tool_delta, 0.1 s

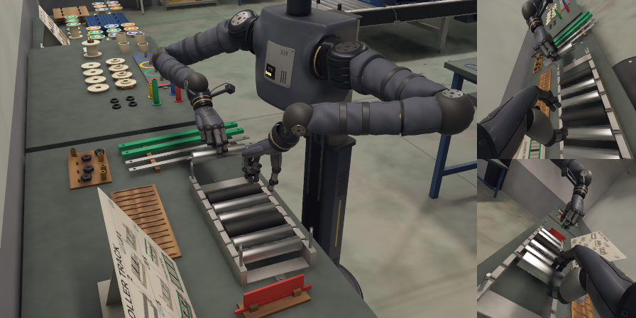R -69 681 1270, 10 96 -26, 33 -28 -90, 32, tips 15 22 125, 24 69 125, 6 69 125, -10 43 56, -22 42 51. L 48 641 1031, -8 99 -12, 68 -3 -73, 41, tips 16 -19 124, 24 -75 125, 7 -75 126, -10 -40 66, -22 -39 60. Base. Camera 830, -1 49 87, 100 2 0

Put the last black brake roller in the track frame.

R508512538499500500485t501512498i499495498m500494498r500500500l501500501 L477560492498505468499t500500500i500500500m500500500r500500500l500500500 B500500500
